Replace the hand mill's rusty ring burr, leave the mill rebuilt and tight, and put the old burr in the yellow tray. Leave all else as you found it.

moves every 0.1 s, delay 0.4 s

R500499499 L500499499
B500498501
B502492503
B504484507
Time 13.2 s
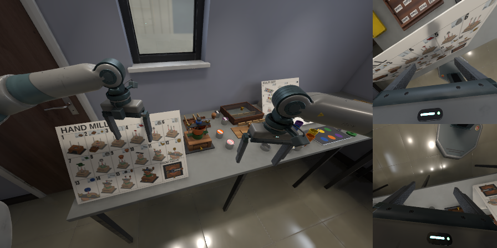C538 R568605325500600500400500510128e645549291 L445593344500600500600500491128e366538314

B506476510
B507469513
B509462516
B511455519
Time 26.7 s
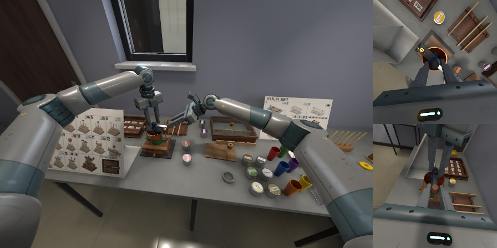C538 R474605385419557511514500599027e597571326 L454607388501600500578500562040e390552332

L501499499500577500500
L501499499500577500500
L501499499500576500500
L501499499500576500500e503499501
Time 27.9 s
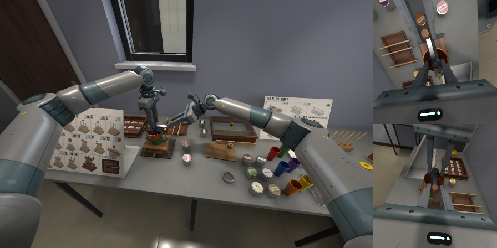C538 R474605385419557511514500599027e597570326 L454607388501600500467500405040e390552332

L501499499500577500500
Re498501501 L501499499500577500500e502500501
L501499499500574500500
L501499499500555500500
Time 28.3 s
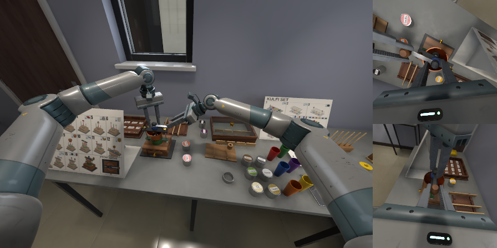C538 R474606385419557511514500599027e597570326 L454608388500600499407500463040e391553332

hold
hold
hold
hold
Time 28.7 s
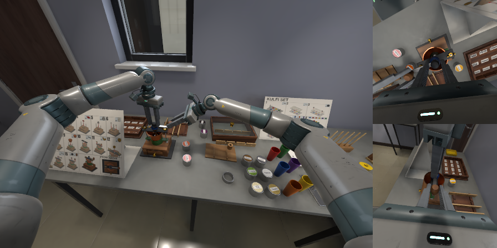C538 R474605385419557511514500599027e597570326 L454608388500600500411500546040e391552333

hold
L500498498500500500460
hold
hold
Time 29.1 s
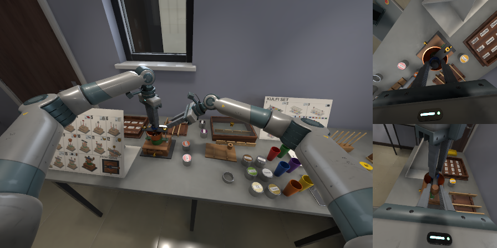C538 R474605385419557511514500599027e597570326 L454608388500600500426500568040e391552333

hold
L501499499500489500500
L501498499500467500500
L501498499501446500500e502501501
L501498499501432500500
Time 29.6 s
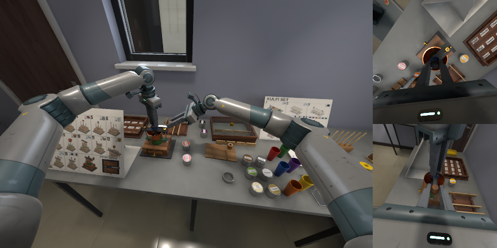C538 R474605385419557511514500599027e597570326 L454608388500600500427500568027e391552332

L501498499501426500500e502499501
Re498505500 L501498499500424500500
L501498498500424500500
L501498498500424500500e502501501
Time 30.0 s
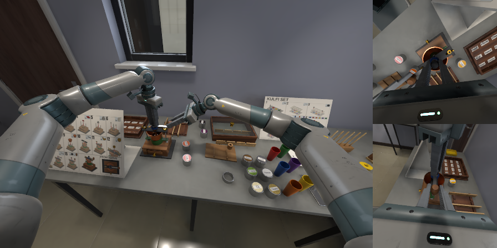C538 R474605385419557511514500599027e597570326 L454608388500600500411500545027e391553332

L501498498500424500500
Re497500501 L501498498500423500500e503498501
L502498498500423500500
L502498499500423500500
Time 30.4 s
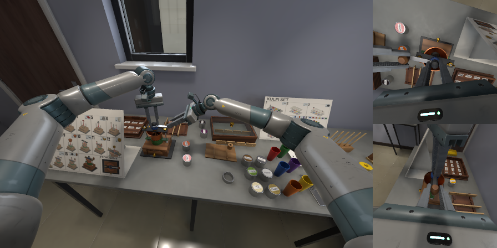C538 R474605385419557511514500599027e597570326 L454608388500600500407500464027e391553333

L502498499500424500500e503499501
L502498499500424499500
L502498499500423499500
L502498499500423499500
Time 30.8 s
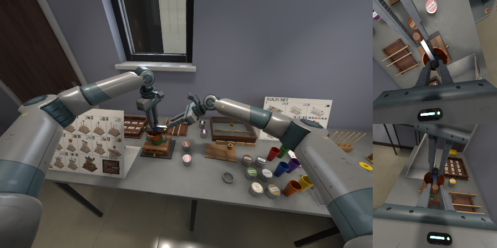C538 R474606385419557511514500599027e597571326 L454608388500600500466500406027e390553332

L502498499500423499500e502500501
L502498498500424500500
L501498498500424500500
L501498498500424499500
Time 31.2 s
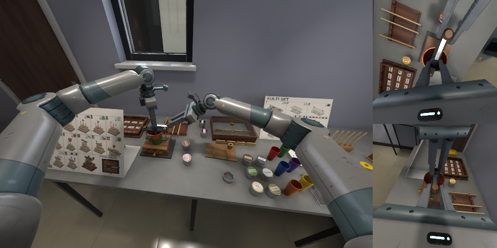C538 R474604385419557511514500599027e597570326 L454607388500600500549500413027e391551332

L501498499501423499500e500501500
L501498499501423499500
L501498499501423499500
L501499499501423499500e502501501
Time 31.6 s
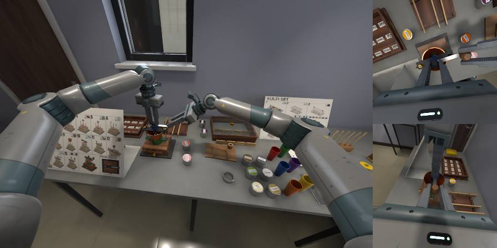C538 R474605385419557511514500599027e597570326 L454607388499600500598501480027e391551333

L501498499500423499500
L501498499500424499500
L501498499500424500500e501500500
L501498499501429500500
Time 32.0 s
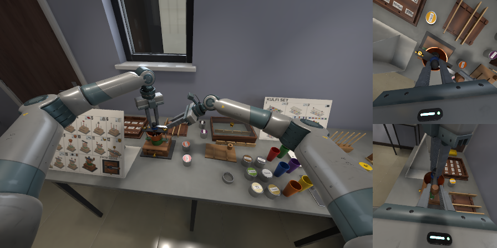C538 R474606385419557511514500599027e597571326 L454609388499600500579501561027e391553332

L501498498501449500500
hold
L501499498500489500500
hold
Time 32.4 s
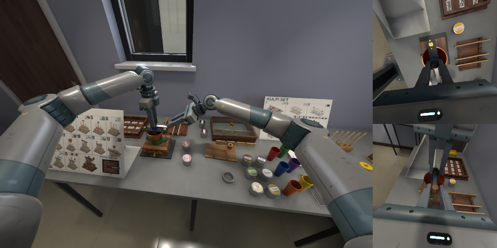C538 R474605385419557511514500599027e597570326 L454608388500600499506501600027e391552332

hold
L501499499500500500513
hold
hold
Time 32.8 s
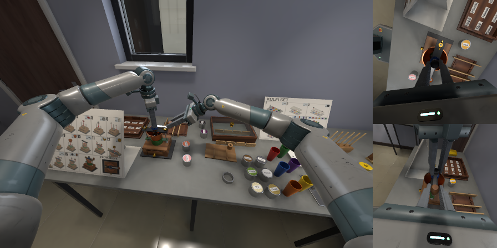C538 R474606385419557511514500599027e597570326 L454608388500600500463500593027e390553332

L501498499500515500500
L501498498500538500500
L501498498500558500500
Re498501501 L500499498500570500500e503499501
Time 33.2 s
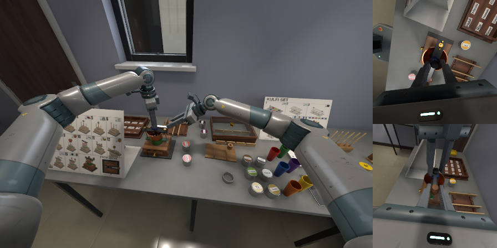C538 R474606385419557511514500599027e597571326 L454608388500600500462500593040e390553332

L500499499500574500500
L500499499500576500500
L501498499500576500500
L501498499500577500500e505500503
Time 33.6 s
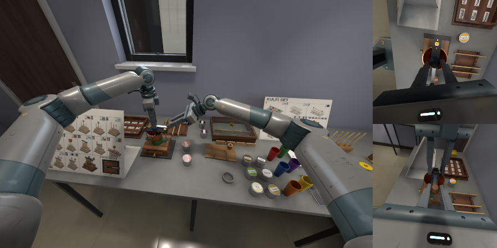C538 R474606385419557511514500599027e597570326 L454608388500600500494500600040e390553332

Re497506500 L501499499500577500500
L501499499500577500500
L501499498500576500500
L501499498500576500500e504499502
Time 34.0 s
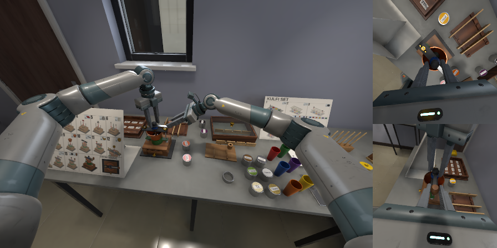C538 R474605385419557511514500599027e597569326 L454607388500600500570500572040e390552332

L501499499500576501500
L501498499501577500500
L501497499501577500500
L500498499500576500500e502500501
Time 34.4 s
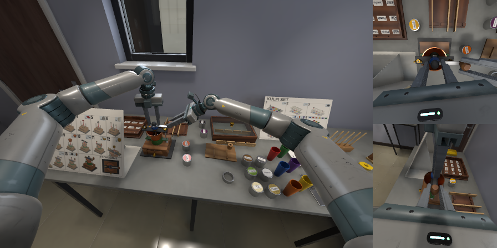C538 R474605385419557511514500599027e597571326 L454607388501600500600499494040e390552332

L500499499500576500500
L501499499500576500500
L501500498500577500500
L501499498500577500500e502501501
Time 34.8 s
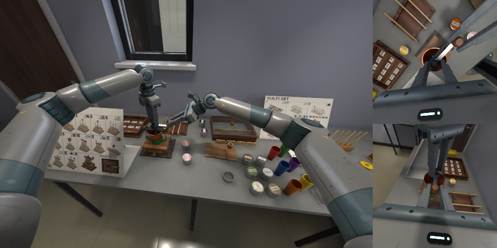C538 R474604385419557511514500599027e597570326 L454606388500600500561500420040e390551332

L501499499500577500500
L501499499501576500500
L501499499501576500500
Re498502501 L500499499501576500500e502499501
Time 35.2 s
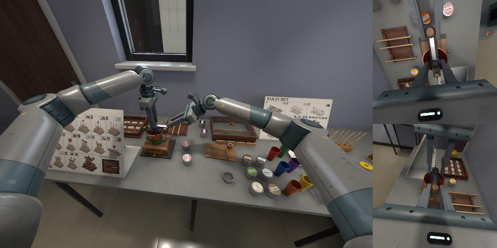C538 R474605385419557511514500599027e597571326 L454607388500600500480500402040e391552333

L500498499500576500500
L501498499500577500500
L501498499500577500500
L501499498500568500500
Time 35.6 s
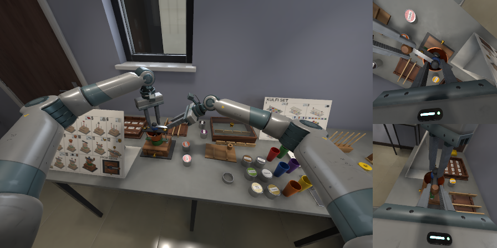C538 R474606385419557511514500599027e597571326 L454609388500600500413500451040e391554333

L501499498500546500500
hold
hold
hold
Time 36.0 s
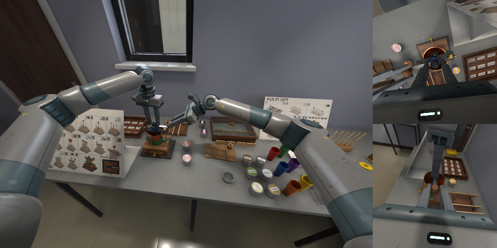C538 R474606385419557511514500599027e597571326 L454608388500600500406500534040e391553332

hold
L500499499500500500460
hold
hold
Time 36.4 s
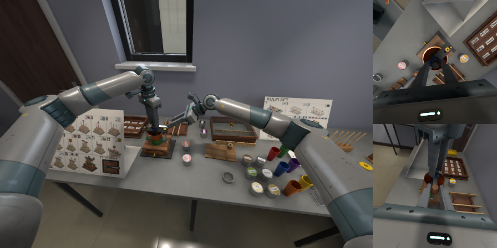C538 R474606385419557511514500599027e597571326 L454608388500600500427500568040e391553332

hold
hold
hold
hold
hold
